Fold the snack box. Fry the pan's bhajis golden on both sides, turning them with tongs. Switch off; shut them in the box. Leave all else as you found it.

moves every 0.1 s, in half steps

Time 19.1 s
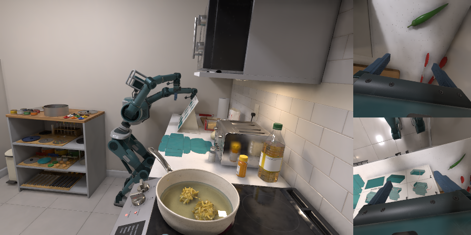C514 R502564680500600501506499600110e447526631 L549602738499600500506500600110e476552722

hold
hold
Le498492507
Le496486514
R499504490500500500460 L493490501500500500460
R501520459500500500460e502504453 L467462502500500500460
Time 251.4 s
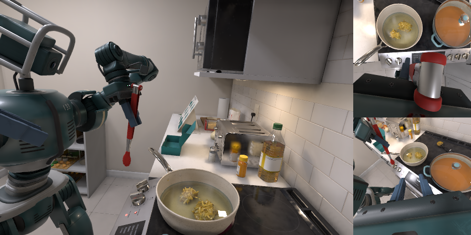C514 R450529313554561558573500432036e355528265 L473542379540591486467500406013e466501459

hold
hold
hold
hold
hold
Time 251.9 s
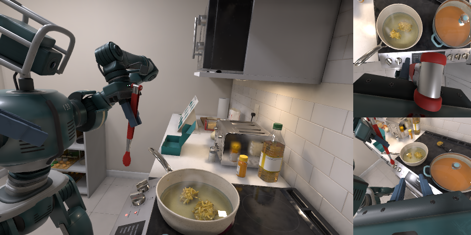C514 R450529313554561558573500432036e355528265 L473542379540591486467500406013e466501459

hold
hold
hold
hold
hold
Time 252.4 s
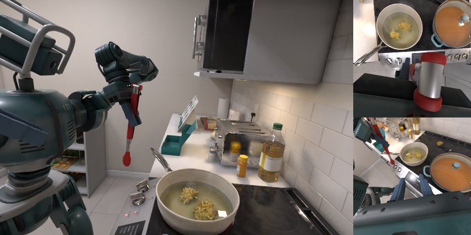C514 R450529313554561558573500432036e355528265 L473542379540591486467500406013e466501459

hold
hold
hold
hold
hold
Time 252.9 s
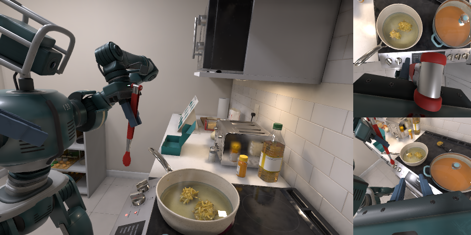C514 R450529313554561558573500432036e355528265 L473542379540591486467500406013e466501459

hold
hold
hold
hold
hold
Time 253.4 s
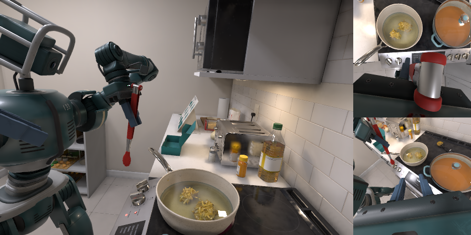C514 R450529313554561558573500432036e355528265 L473542379540591486467500406013e466501459

hold
hold
hold
hold
hold
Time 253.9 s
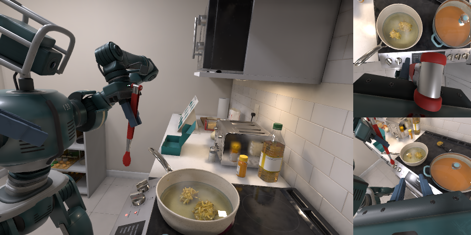C514 R450529313554561558573500432036e355528265 L473542379540591486467500406013e466501459

hold
hold
hold
hold
hold
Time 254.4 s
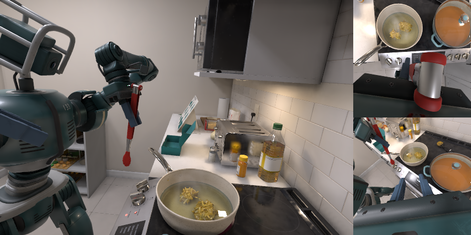C514 R450529313554561558573500432036e355528265 L473542379540591486467500406013e466501459

hold
hold
hold
hold
hold
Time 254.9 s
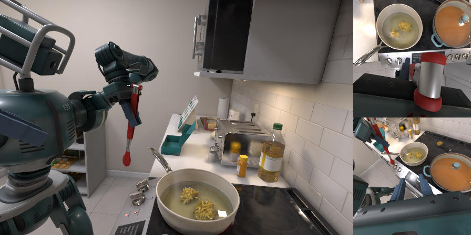C514 R450529313554561558573500432036e355528265 L473542379540591486467500406013e466501459

hold
hold
hold
hold
hold
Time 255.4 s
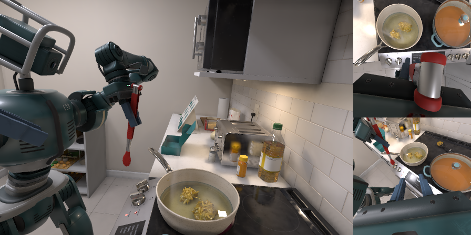C514 R450529313554561558573500432036e355528265 L473542379540591486467500406013e466501459

hold
hold
hold
hold
hold
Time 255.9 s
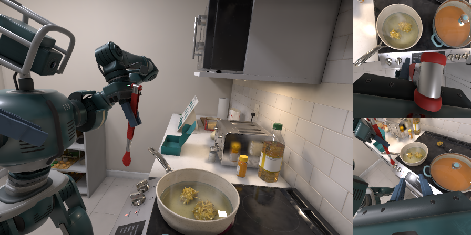C514 R450529313554561558573500432036e355528265 L473542379540591486467500406013e466501459

hold
hold
hold
hold
hold
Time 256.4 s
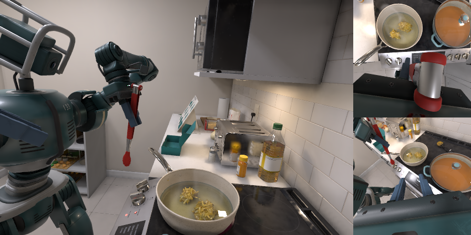C514 R450529313554561558573500432036e355528265 L473542379540591486467500406013e466501459

hold
hold
hold
hold
hold
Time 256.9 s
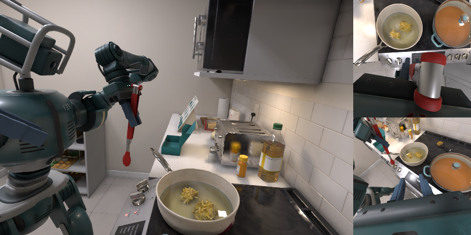C514 R450529313554561558573500432036e355528265 L473542379540591486467500406013e466501459

hold
hold
hold
hold
hold
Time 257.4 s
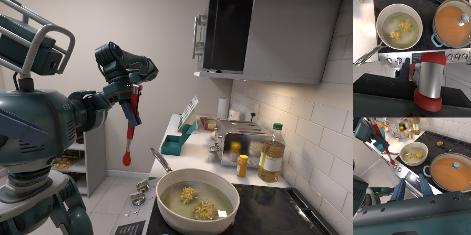C514 R450529313554561558573500432036e355528265 L473542379540591486467500406013e466501459

hold
hold
hold
hold
hold
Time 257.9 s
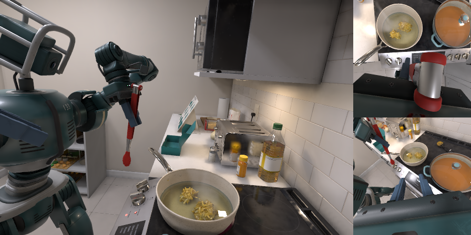C514 R450529313554561558573500432036e355528265 L473542379540591486467500406013e466501459

hold
hold
hold
hold
hold
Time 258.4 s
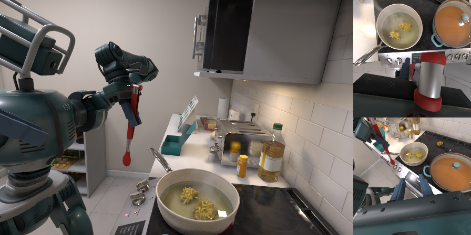C514 R450529313554561558573500432036e355528265 L473542379540591486467500406013e466501459

hold
hold
hold
hold
hold
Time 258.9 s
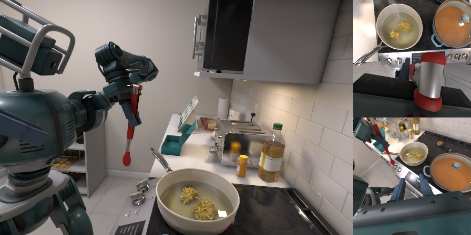C514 R450529313554561558573500432036e355528265 L473542379540591486467500406013e466501459

hold
hold
hold
hold
hold
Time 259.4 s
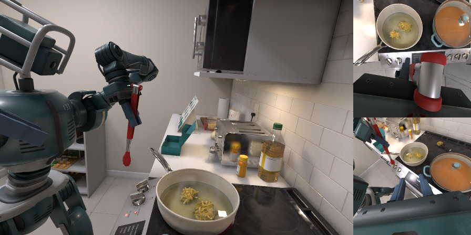C514 R450529313554561558573500432036e355528265 L473542379540591486467500406013e466501459

hold
hold
hold
hold
hold
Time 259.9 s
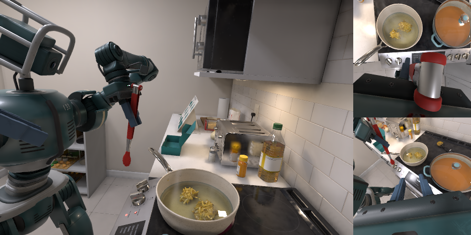C514 R450529313554561558573500432036e355528265 L473542379540591486467500406013e466501459

hold
hold
hold
hold
hold
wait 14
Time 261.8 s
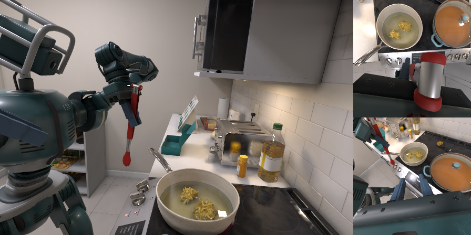C514 R450529313554561558573500432036e355528265 L473542379540591486467500406013e466501459

hold
hold
hold
hold
hold
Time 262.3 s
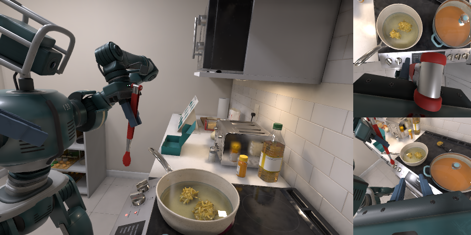C514 R450529313554561558573500432036e355528265 L473542379540591486467500406013e466501459

hold
hold
hold
hold
hold
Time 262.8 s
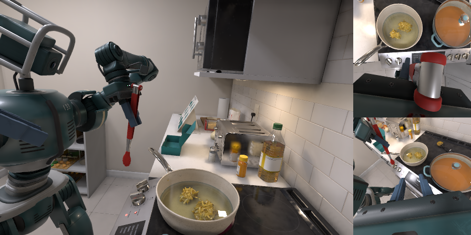C514 R450529313554561558573500432036e355528265 L473542379540591486467500406013e466501459

hold
hold
hold
hold
hold
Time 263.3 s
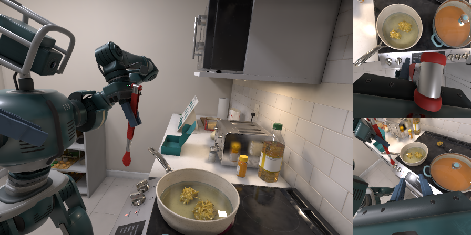C514 R450529313554561558573500432036e355528265 L473542379540591486467500406013e466501459

hold
hold
hold
hold
hold
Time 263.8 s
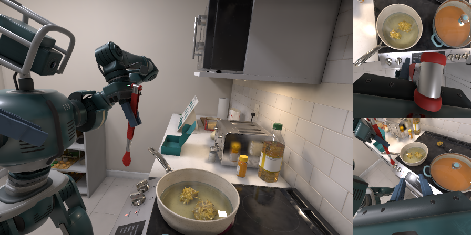C514 R450529313554561558573500432036e355528265 L473542379540591486467500406013e466501459

hold
hold
hold
hold
hold
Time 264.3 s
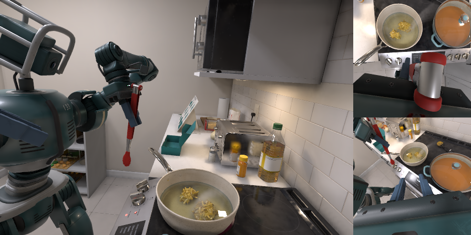C514 R450529313554561558573500432036e355528265 L473542379540591486467500406013e466501459

hold
hold
hold
hold
hold
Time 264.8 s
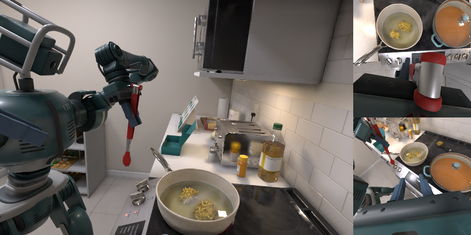C514 R450529313554561558573500432036e355528265 L473542379540591486467500406013e466501459

hold
hold
hold
hold
hold
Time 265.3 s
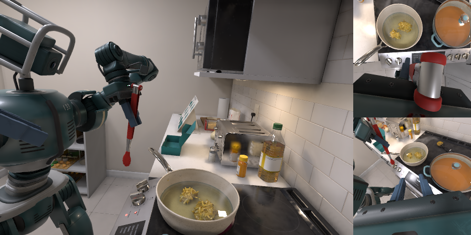C514 R450529313554561558573500432036e355528265 L473542379540591486467500406013e466501459

hold
hold
hold
hold
hold
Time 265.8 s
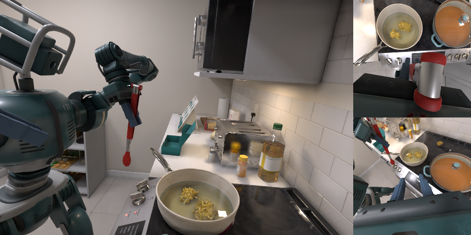C514 R450529313554561558573500432036e355528265 L473542379540591486467500406013e466501459

hold
hold
hold
hold
hold
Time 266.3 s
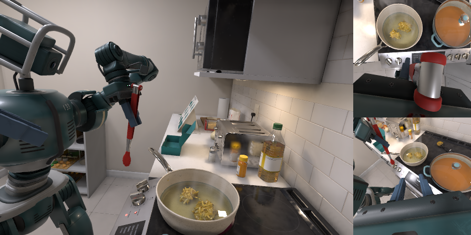C514 R450529313554561558573500432036e355528265 L473542379540591486467500406013e466501459

hold
hold
hold
hold
hold
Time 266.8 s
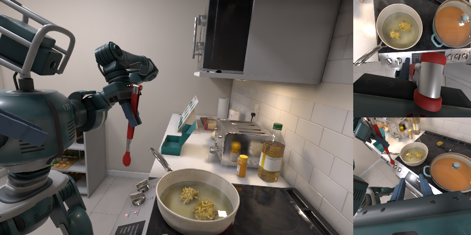C514 R450529313554561558573500432036e355528265 L473542379540591486467500406013e466501459

hold
hold
hold
hold
hold
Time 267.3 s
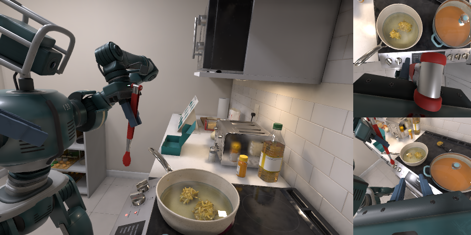C514 R450529313554561558573500432036e355528265 L473542379540591486467500406013e466501459

hold
hold
hold
hold
hold
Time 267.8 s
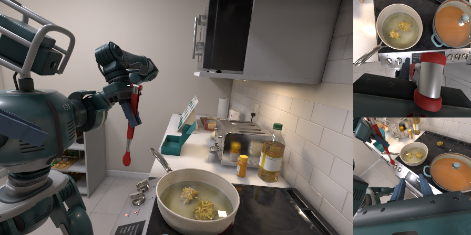C514 R450529313554561558573500432036e355528265 L473542379540591486467500406013e466501459

hold
hold
hold
hold
hold
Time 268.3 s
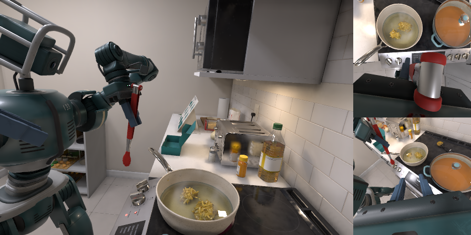C514 R450529313554561558573500432036e355528265 L473542379540591486467500406013e466501459

hold
hold
hold
hold
hold
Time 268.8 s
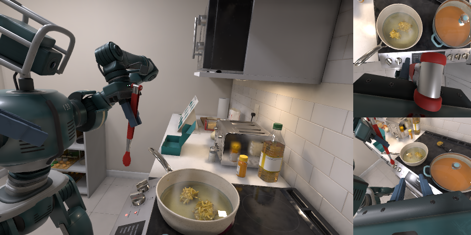C514 R450529313554561558573500432036e355528265 L473542379540591486467500406013e466501459

hold
hold
hold
hold
hold
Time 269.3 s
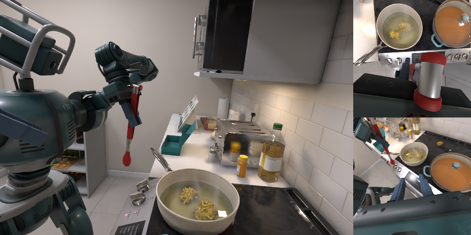C514 R450529313554561558573500432036e355528265 L473542379540591486467500406013e466501459

hold
hold
hold
hold
hold
